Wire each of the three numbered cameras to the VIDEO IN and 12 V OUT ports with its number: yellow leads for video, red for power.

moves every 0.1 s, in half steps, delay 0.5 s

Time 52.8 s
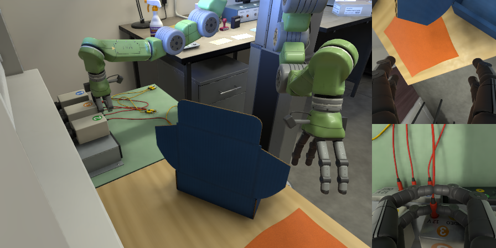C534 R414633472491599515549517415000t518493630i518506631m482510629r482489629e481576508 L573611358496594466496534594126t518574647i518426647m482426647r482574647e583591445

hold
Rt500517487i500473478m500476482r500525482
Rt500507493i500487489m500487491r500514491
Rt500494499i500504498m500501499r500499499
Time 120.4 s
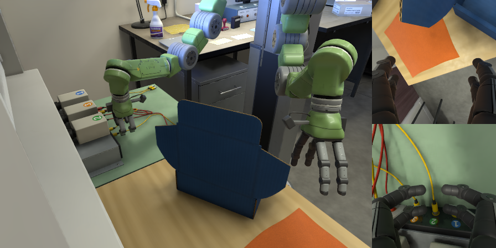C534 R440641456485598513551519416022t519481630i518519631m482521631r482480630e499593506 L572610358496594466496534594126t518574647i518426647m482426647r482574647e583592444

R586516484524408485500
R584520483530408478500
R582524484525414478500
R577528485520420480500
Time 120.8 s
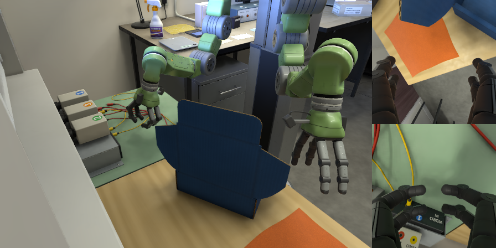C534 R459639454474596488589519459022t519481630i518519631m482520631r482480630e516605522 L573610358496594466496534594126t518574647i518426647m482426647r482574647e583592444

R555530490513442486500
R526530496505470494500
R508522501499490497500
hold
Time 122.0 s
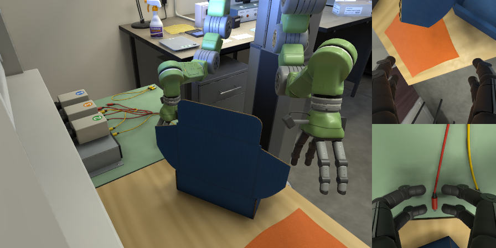C534 R485651449500600499586500551022t519481630i518519630m482520631r482480630e518602517 L572610358496594466496534594126t518574647i518426647m482426647r482574647e583592444

Rr500497502
R501500503m500506503
R499500502m500502501
Rm500501500
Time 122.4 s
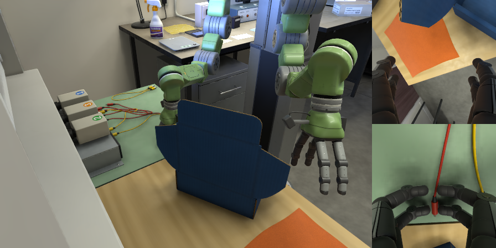C534 R485655449500600500586500551012t519484629i518513629m482513629r482486628e518603517 L572611358496594466496534594126t518574647i518426647m482426647r482574647e583592444

Ri500501500
Ri500502500
Rt500506500i500495500m500495500r500505500
R501502503t500505500i500495500
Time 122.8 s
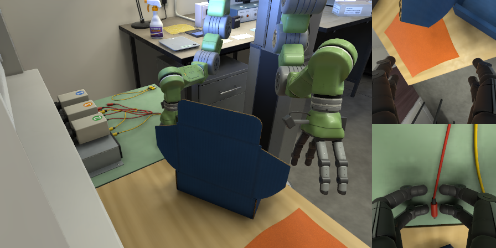C534 R485655449500600500586500551017t519483631i518516631m482517631r482483630e518603517 L572611358496594466496534594126t518574647i518426647m482426647r482574647e583592444

R501504503t500504500m500495500r500505500
Rt500503500i500495500m500495500r500505500
Ri500495500m500500501r500500501
Rt500503500i500495500m500501500r500499500
Rt500504500i500495500
Ri500495500
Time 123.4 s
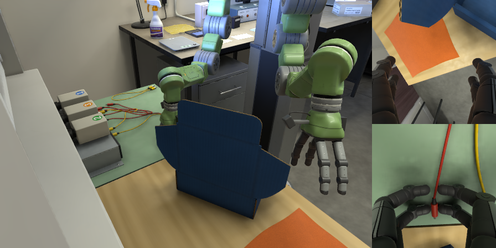C534 R485655449500600500586500551008t519488630i518512630m482513630r482487630e518603517 L572610358496594466496534594126t518574647i518426647m482426647r482574647e583592444

Rt500504500i500495500
Rt500504500i500495500
Rt500502498i500495497m500495498r500505498
Rt500510492i500483488m500483490r500517490
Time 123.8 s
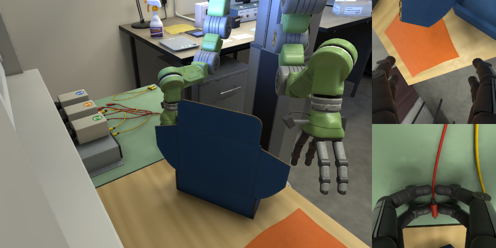C534 R485655449500600500586500551000t519491631i518508631m482513630r482487630e518603517 L572611358496594466496534594126t518574647i518426647m482426647r482574647e583592444

R501502503500500500500t500517487i500474479m500475482r500526482
R499496502t500518486i500473477m500473479r500527479
R499484502i500475479m500474481
R498472504500502500500
R481460518497512503500r500526481
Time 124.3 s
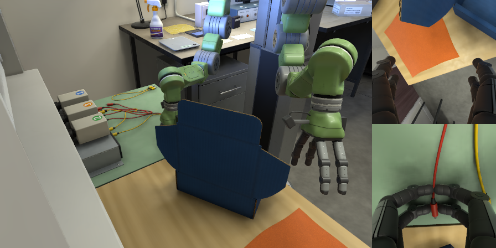C534 R485655449500600500586500551000t519493630i518507631m482512630r482488630e518603517 L572611358496594466496534594126t518574647i518426647m482426647r482574647e583592444

R454450538490528507500i500474479
R431448556483542512500
R414452569477550516500e505522553 Le500498500
R406458576476556520500
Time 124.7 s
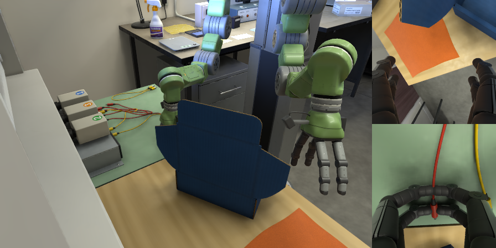C534 R484653448500600500586500551000t519495629i518504629m482510628r482490629e518602517 L572611357496594466496534594126t518574647i518426647m482426647r482574647e583592444

R404464577477558521500
R401468574484560517500
R399476573491560509500
R398482570500560500500
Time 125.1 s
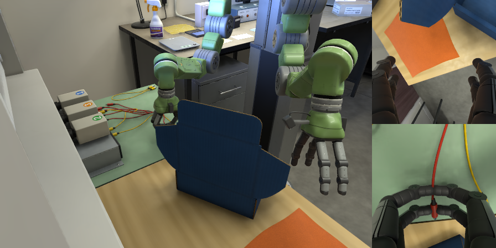C534 R473643457493599492595509530000t519495629i518504629m482510629r482490629e518604525 L572610357496594466496534594126t518574647i518426647m482426647r482574647e583592444

R397486572508560493500
R397486572513560486500
R399488573515560481500
R399488573515560481500
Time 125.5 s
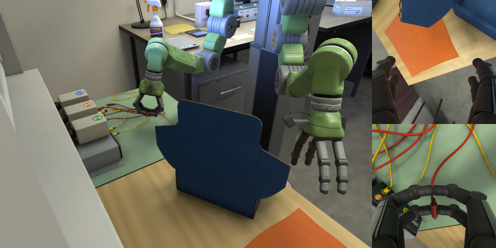C534 R453636472475596484596523486000t519495629i518504629m482510629r482490629e518607531 L572610358496594466496534594126t518574647i518426647m482426647r482574647e583592444

R399486573513560486500
R406488556510550493500
R417494528507536499500
R436502502504520502500
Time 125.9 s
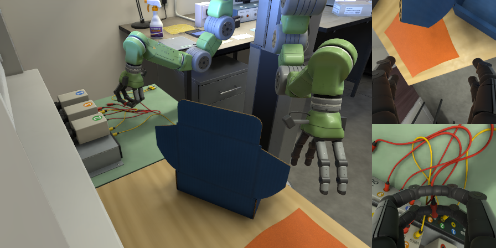C534 R431633488479598500583518447000t519495629i518504629m482510629r482490629e501600526 L572611358496594466496534594126t518574647i518426647m482426647r482574647e583592444

R456506486
R476504485
hold
hold
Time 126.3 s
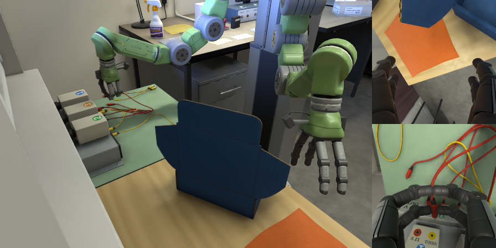C534 R411631501492599514558516420000t519495629i518504629m482510629r482490629e482589523 L572610358496594466496534594126t518574647i518426647m482426647r482574647e583592444

R503500499
hold
hold
hold
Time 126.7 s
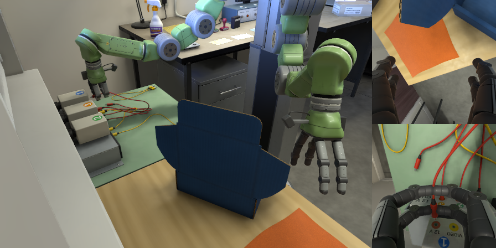C534 R402632500492598516553517417000t519495629i518504629m482510629r482490629e477586521 L572610358496594466496534594126t518574647i518426647m482426647r482574647e583592444

R496498498500506500500
R492496494500510500500
R490496493500508500500
R492500494
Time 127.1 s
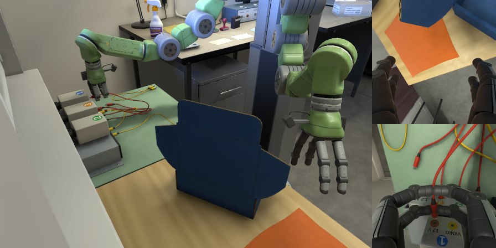C534 R402633499492598515554517417000t519495629i518504629m482510629r482490629e477586520 L572610358496594466496534594126t518574647i518426647m482426647r482574647e583592444

R490500493
R490498493
R488498492499500502500
R484498491
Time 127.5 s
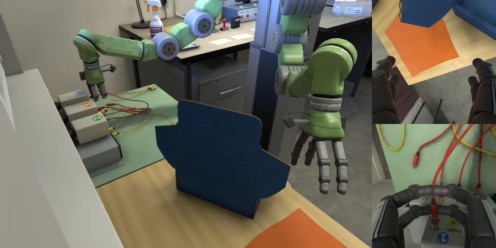C534 R401632498493598516550517415000t519495629i518504629m482510629r482490629e475584519 L572610358496594466496534594126t518574647i518426647m482426647r482574647e583592444

R481496489
R479496488
R484498491
hold
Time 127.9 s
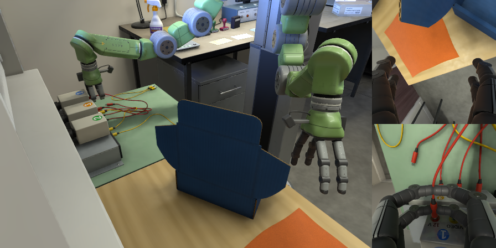C534 R399633497493598516549517415000t519495629i518504629m482510628r482490629e473582518 L572610358496594466496534594126t518574647i518426647m482426647r482574647e583592444

R491496496
R496496500
R501498503
R505496504
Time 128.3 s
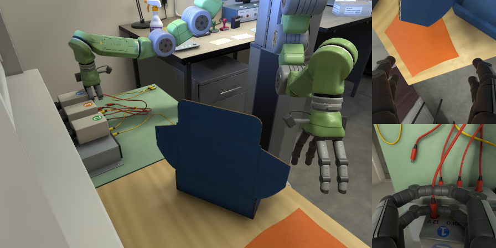C534 R398633496492598516549517414000t519495629i518504629m482510628r482490629e472581518 L573610358496594466496534594126t518574647i518426647m482426647r482574647e583592444

hold
Rr500527480
R504498502
hold
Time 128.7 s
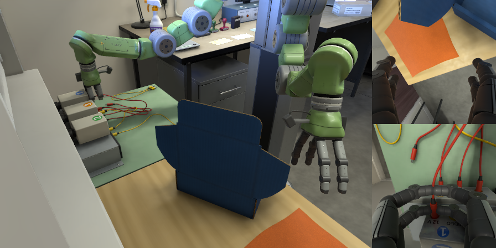C534 R398633496492598515549517415000t519495629i518504629m482510629r482490629e473582518 L572610358496594466496534594126t518574647i518426647m482426647r482574647e583592444

Rt499516487r500526481
Rt499510492i500482486m500481487r500520487
Rt500498498i500498497m500495497r500506497
Rt500489502i500511501m500506501r500495501
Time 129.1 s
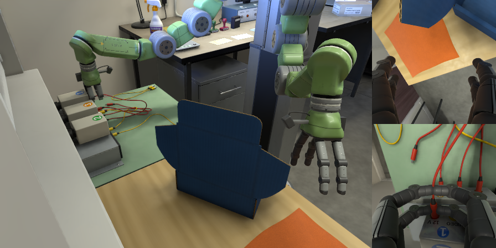C534 R398633497492598516549518415000t519495629i518504629m482510629r482490629e473582518 L572610358496594466496534594126t518574647i518426647m482426647r482574647e583592444

Rt500489503i500514502m500507502r500493502
Rt500489503i500515503m500507502r500493502
Rt500496500i500507501r500496501
Rt500500499i500501500m500501500r500499500
R502496501r500501500
R504484500t500501500
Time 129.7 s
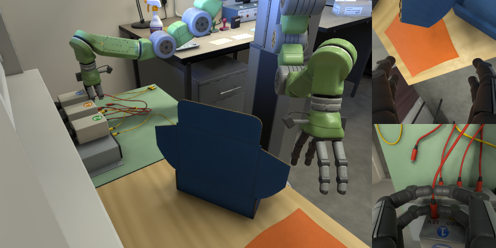C534 R399633497492598516549518415010t518486630i518512630m482514629r482486630e473582518 L572610358496594466496534594126t518574647i518426647m482426647r482574647e583592444

R512472503
R529460518494502504500
R550460536488506508500
R566472558483520519500
